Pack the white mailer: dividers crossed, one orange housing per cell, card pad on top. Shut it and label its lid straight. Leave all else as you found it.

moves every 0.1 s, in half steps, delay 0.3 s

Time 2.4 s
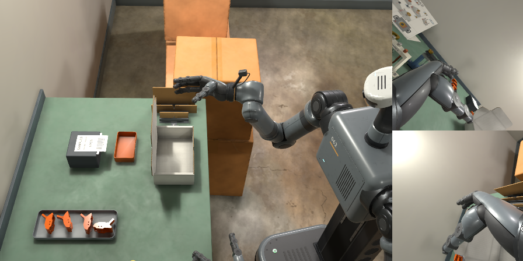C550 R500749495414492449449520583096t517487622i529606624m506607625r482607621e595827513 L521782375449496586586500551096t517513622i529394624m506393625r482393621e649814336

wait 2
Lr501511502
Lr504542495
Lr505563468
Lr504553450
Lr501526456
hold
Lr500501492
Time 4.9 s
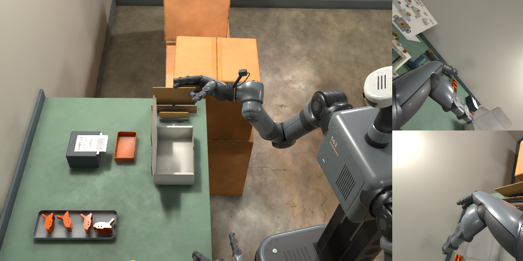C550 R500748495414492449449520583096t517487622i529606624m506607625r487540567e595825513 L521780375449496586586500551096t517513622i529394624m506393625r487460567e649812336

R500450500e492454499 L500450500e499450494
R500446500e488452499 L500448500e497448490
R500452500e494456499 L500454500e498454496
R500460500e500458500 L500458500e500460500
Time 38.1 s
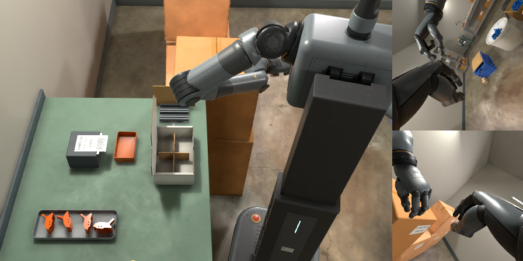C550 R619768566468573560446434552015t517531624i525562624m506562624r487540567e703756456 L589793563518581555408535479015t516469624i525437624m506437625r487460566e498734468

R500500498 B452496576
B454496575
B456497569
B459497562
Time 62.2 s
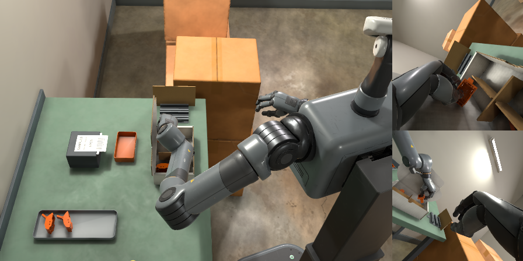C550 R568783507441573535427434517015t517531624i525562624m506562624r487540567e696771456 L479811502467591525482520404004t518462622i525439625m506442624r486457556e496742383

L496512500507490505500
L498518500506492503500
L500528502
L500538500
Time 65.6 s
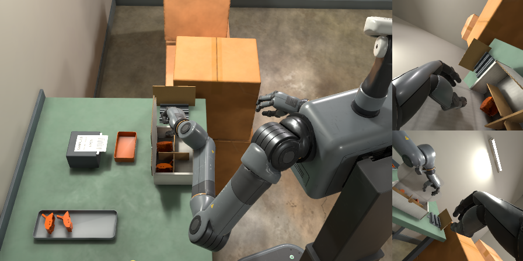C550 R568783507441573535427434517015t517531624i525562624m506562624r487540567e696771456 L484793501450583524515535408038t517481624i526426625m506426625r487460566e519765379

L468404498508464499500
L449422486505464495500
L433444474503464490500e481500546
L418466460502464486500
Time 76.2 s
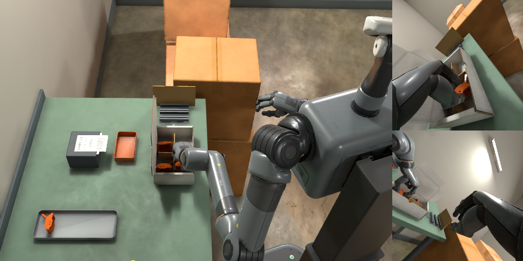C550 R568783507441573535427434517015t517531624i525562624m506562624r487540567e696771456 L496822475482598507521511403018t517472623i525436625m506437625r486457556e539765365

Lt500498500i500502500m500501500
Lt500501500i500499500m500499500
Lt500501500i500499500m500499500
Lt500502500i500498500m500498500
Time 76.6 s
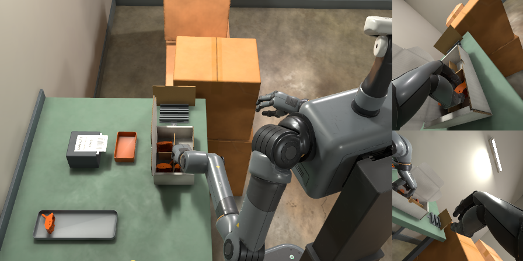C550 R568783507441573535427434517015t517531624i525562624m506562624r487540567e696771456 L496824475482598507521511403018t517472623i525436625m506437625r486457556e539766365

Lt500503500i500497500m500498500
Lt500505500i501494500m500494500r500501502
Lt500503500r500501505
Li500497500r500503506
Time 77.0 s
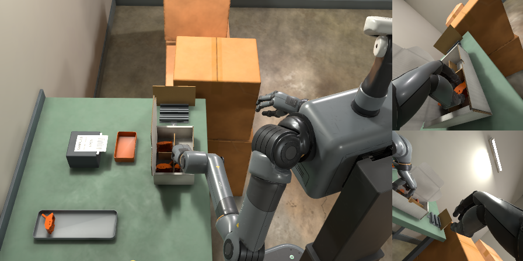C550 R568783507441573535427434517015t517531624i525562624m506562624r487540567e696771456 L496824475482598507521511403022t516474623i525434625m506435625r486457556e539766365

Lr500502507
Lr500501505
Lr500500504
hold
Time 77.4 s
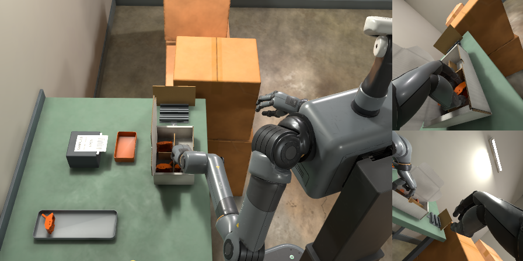C550 R568783507441573535427434517015t517531624i525562624m506562624r487540567e696771456 L496824475482598507521511403031t516477623i526429625m506430625r487460561e539766365

hold
L502478500
L504458498
L505452495495492505500
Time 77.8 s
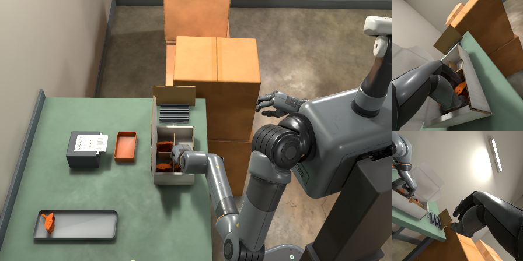C550 R568783507441573535427434517015t517531624i525562624m506562624r487540567e696771456 L496824475482598507521511403031t516477623i526429625m506429625r487460566e539766365

L505454489490484513500
L507460479488478519500
L506468468488474521500t500502500i500498499m500498499
L503476458488472521500t500503500i500497499m500496499e555508498
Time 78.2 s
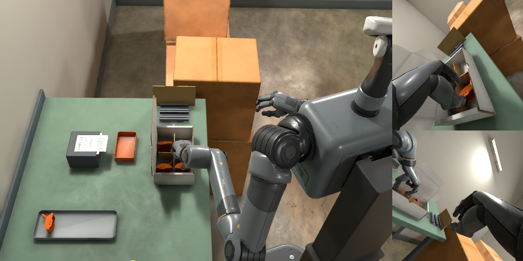C550 R568783507441573535427434517015t517531624i525562624m506562624r487540567e696771456 L497815474477597503526509404031t516477623i526429625m506429625r487460566e542766365

L498484447488470521500i500497500m500497500e551500494
L491492439488470521500
L482498429492470521500
L473506418496470520500e543474473
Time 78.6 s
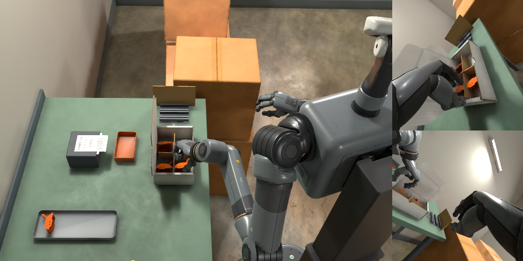C550 R568783507441573535427434517015t517531624i525562624m506562624r487540567e697771456 L497809464464592488545506411036t516479623i526427624m506426624r487460566e554767364

L462512409498470516500e522466462
L446518409505472513500e514466465
L435520416509476509500e515474476
L426520425514480504500e508482485
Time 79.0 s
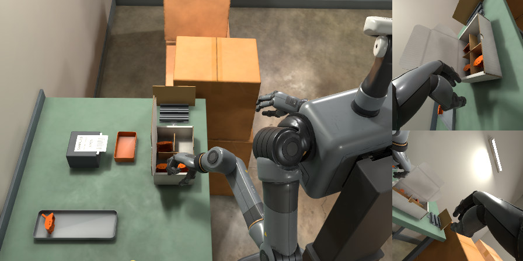C550 R568783507441573535427434517015t517531624i525562624m506562624r487540567e697771456 L490810446456586475563510423037t516480623i526426625m506426625r487460566e563762358

L417520432516482500500e495490489
L408516439518486498500e486502498
L401512448521488496500
L398510456519488492500
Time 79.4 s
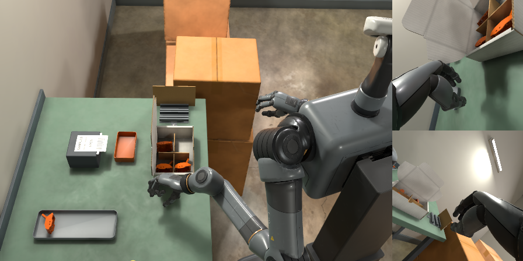C550 R568783507441573535427434517015t517531624i525562624m506562624r487540567e696771456 L474814429457587476574519436037t516480623i526426625m506426625r487460566e564758354

L395506464519490490500
L393502471519490490500
L390498477517490490500
L391494483513490489500e403480507
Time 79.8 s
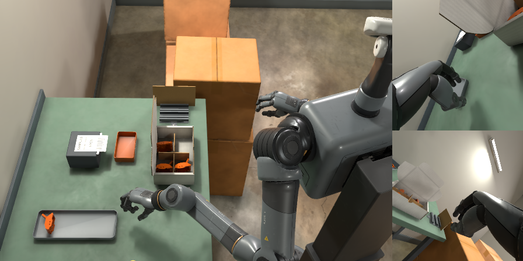C550 R568783507441573535427434517015t517531624i525562624m506562624r487540567e697771456 L453817420464592486581523445037t516480623i526426625m506426625r487460566e553758354

L391490487512488487500e398474512
L390488493510486487500e399474524
L388488497508484487500
L389486499504482484500
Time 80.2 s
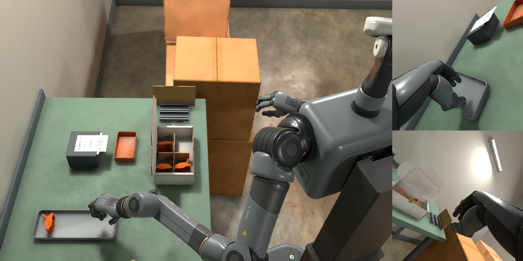C550 R568783507441573535427434517015t517531624i525562624m506562624r487540567e697771456 L429816416474596494587521455037t516480623i526426625m506426625r487460566e532754355

L391486501500480482500
L395488504496476481500
L403492507490474479500
L421500507486472478500
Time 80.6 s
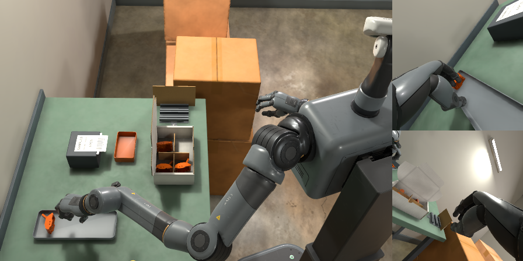C550 R568783507441573535427434517015t517531624i525562624m506562624r487540567e697771456 L404813416486599496594512468037t516480623i526426625m506426625r487460566e510748366

L443508505486474482500
L470514503487478486500
L490512501489484491500
L500510500491492493500
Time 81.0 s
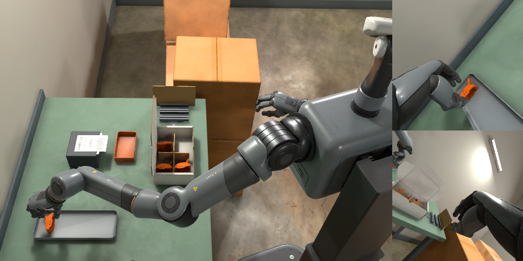C550 R568783507441573535427434517015t517531624i525562624m506562624r487540567e697771456 L387813417504599488599495487037t516480623i526426625m506426625r487460566e493744392

L500506500
hold
hold
hold
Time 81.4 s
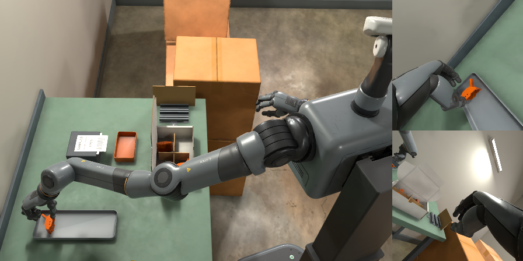C550 R568783507441573535427434517015t517531624i525562624m506562624r487540567e696771456 L386814417510598483599489495037t516480623i526426625m506426625r487460566e490742404

L502512500500498500500
L504522498
L504528498500498502500
L504528498t501497500i500503500m500503500
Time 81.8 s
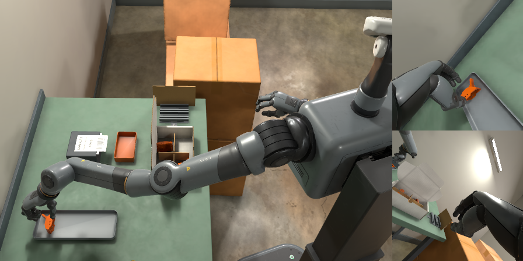C550 R568783507441573535427434517015t517531624i525562624m506562624r487540567e696771456 L386816417510598483599489496037t516480623i526426625m506426625r487460566e490743405

L502528498t501494500i499506500m500505500
L500522498m500505500
L502512500t500496500i499506500m500505500
L502504500t500497500i499506500m500505500
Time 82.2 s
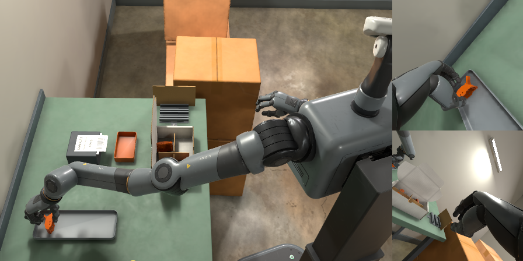C550 R568783507441573535427434517015t517531624i525562624m506562624r487540567e696771456 L387822416510598483599489497032t517478623i526429625m506429625r487460566e491744410

Lt500497500i499506500m500505500
Lt500497500i499506500m500505500
Lt500501500i500501500m500505500
Li500500499m500506500
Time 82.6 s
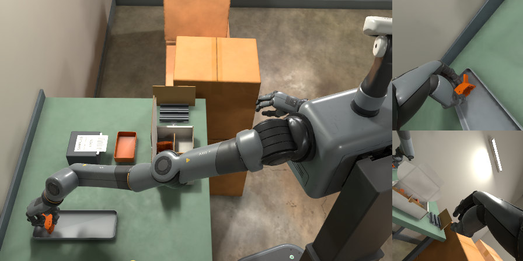C550 R568783507441573535427434517015t517531624i525562624m506562624r487540567e697771456 L387824416510598483599489497022t517474624i525435625m506435625r487460566e490744413

Lt500495499i500504499m500501499
Lt501489498i499506499m500501499r500499498
Lt501486497i499507499m500502498r500500497
L500498500m500504498
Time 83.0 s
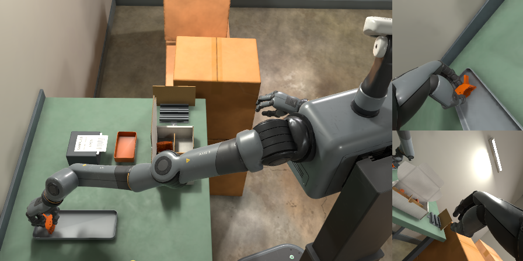C550 R568783507441573535427434517015t517531624i525562624m506562624r487540567e697771456 L387824416510598483599490497021t517475624i525437625m506439625r487460566e490744413

L500480500i499508498m500505498r500500497
L500458500r500500497
L500446498
L500448498r500500497
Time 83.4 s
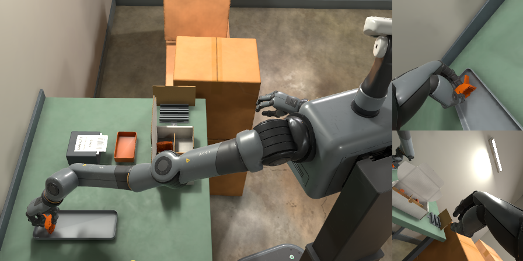C550 R568783508441573535427434517015t517531624i525562624m506562624r487540567e697771456 L387822417510598483599489496019t517472623i525437625m506437625r487460563e491744410

L502468500
hold
Lr500499498
hold
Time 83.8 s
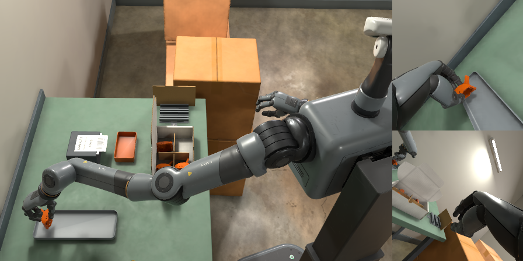C550 R568783507441573535427434517015t517531624i525562624m506562624r487540567e697771456 L387812416510598483599490497019t517473623i525438625m506438625r487460559e491743399

L502498502
L518492514500508496500i499508497r500499499
L537482532501516492500
L555466549503522490500
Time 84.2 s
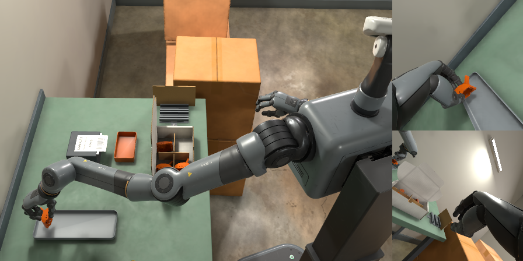C550 R568783507441573535427434517015t517531624i525562624m506562624r487540567e697771456 L387812417510598483599489496019t517473623i525438625m506438625r487459558e491743399

L566452560505524489500
L569446562505524489500
L569444562503522488500
L569442562503522488500
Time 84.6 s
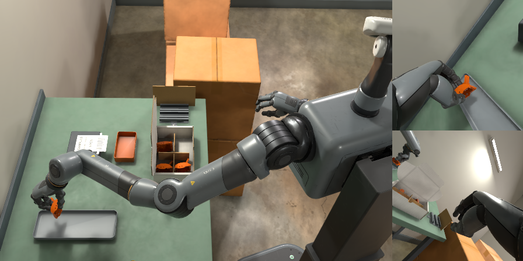C550 R568783507441573535427434517015t517531624i525562624m506562624r487540567e696771456 L398806426513598483597483482018t516473624i525438625m506438625r487458557e495744388

L569442562505522489500
L570442560505522489500
L570440560503520490500
L568438560503520490500
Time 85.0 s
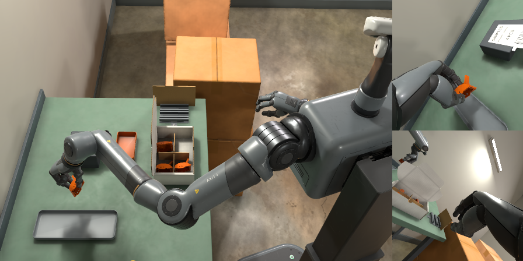C550 R568783507441573535427434517015t517531624i525562624m506562624r487540567e696771456 L413793439517597483591478465018t516473624i525438625m506438625r487458557e496742381

L570438560505520491500
L569438562505522491500
L570440560505520491500
L571440561505520493500
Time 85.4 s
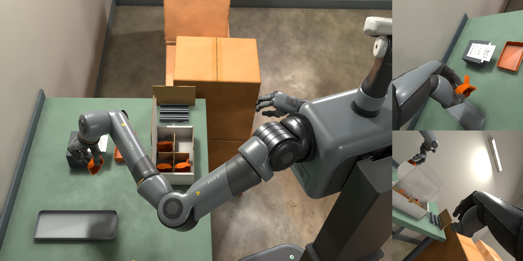C550 R568783507441573535427434517015t517531624i525562624m506562624r487540567e696771456 L428780452520596482583474451018t516473624i525438625m506438625r487458557e496741379

L574442559505522493500
L574444559507522493500
L576446559507522495500
L578450559507524495500
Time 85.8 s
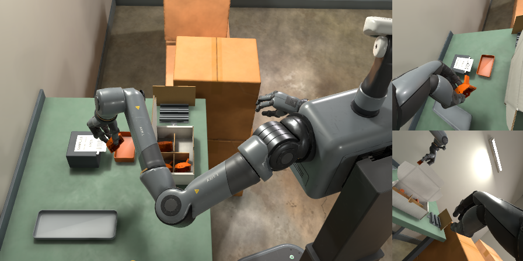C550 R568783507441573535427434517015t517531624i525562624m506562624r487540567e696771456 L444767465522596482572471437018t516473624i525438625m506438625r487458557e494739382

L580456560506526497500
L584468560508526499500
L588484561510528499500e494500519
L586512556512530503500
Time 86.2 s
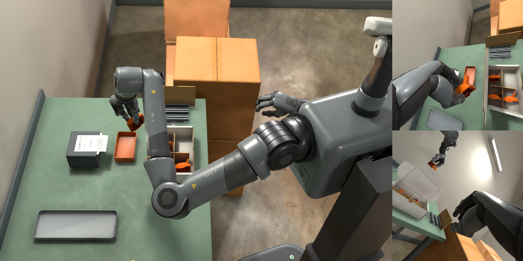C550 R568783507441573535427434517015t517531624i525562624m506562624r487540567e696771456 L461756477521596482559473424018t516473624i525438625m506438625r487458557e492738388

L583538552513532508500
L570564542513530510500
L556582535511528511500t503489498r500499499
L545596527511524511500
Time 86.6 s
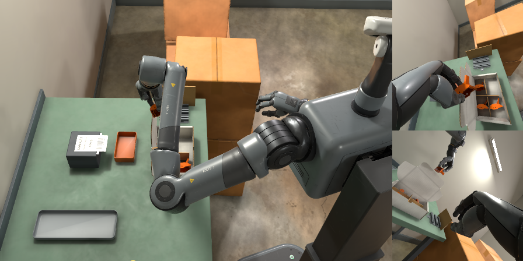C550 R568783507441573535427434517015t517531624i525562624m506562624r487540567e696771456 L480758490515598486541481411018t516473624i525438625m506438625r487458557e492740391

L536600522511522511500
L528604517509520513500
L522606515509520513500
L519608512509518511500
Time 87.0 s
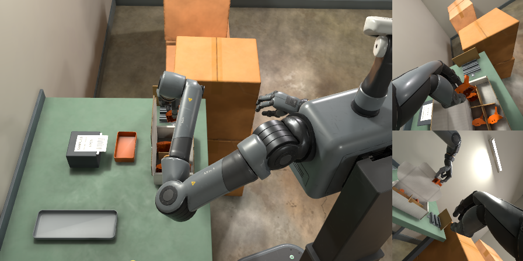C550 R568783507441573535427434517015t517531624i525562624m506562624r487540567e696771456 L490778497504600491524491403019t518473624i525438625m506438625r486457556e496747389

L517606508507518511500
L512586503505514511500
L508566501505510509500
L504536500
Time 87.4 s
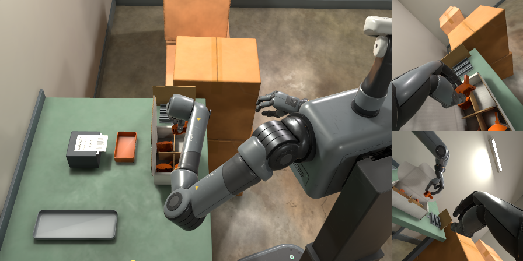C550 R568783507441573535427434517015t517531624i525562624m506562624r487540567e696771456 L494801500494600497511498401019t518473624i525438625m506438625r486457556e502753387

hold
L498500500500500500500
Lt501488497m500503499
hold
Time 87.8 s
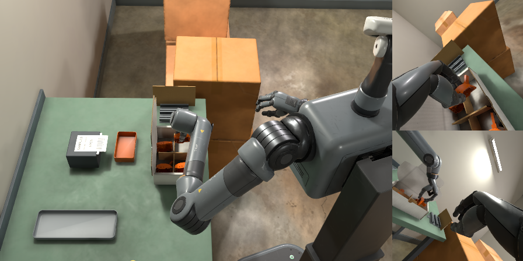C550 R568783507441573535427434517015t517531624i525562624m506562624r487540567e696771456 L495810500490600499506500400019t518473624i525438625m506438625r486457556e504756387

L502502500504492504500
L504506498505486509500
L504510496505480511500
L504512498507478513500
L504514498505482511500
